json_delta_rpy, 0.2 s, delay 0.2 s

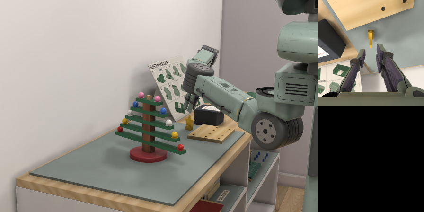R 690 -554 119, 32 -11 -94, 33 94 0, 26. Base. Camera 26 1264 585, 40 -89 -24, -91 -41 2

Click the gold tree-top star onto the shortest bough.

{"arm": {"position": {"x": -0.8, "y": -1.2, "z": -23.1}}}
